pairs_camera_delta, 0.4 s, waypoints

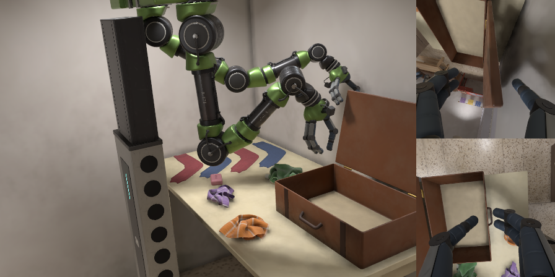R 362 28 1299, 20 98 8, -90 21 -38, 26, tips 0 -22 145, 12 21 147, -12 22 147. L 563 -155 1647, 24 90 -37, 91 -7 41, 95, tips 0 57 146, 12 -55 147, -12 -55 147. Base. Camera 815, -9 -95 -31

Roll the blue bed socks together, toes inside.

R: position x=+0 y=+0 z=+0 grip=+1 thumb thumb_x=+0 thumb_y=+0 thumb_z=+0 index index_x=+0 index_y=+0 index_z=+0 middle middle_x=+0 middle_y=+0 middle_z=+0 | L: position x=-39 y=-36 z=+57 rotation rx=-0.5 ry=-0.3 rz=+0.2 grip=+1 thumb thumb_x=+0 thumb_y=+1 thumb_z=+0 index index_x=+0 index_y=+0 index_z=+0 middle middle_x=+0 middle_y=+0 middle_z=+0
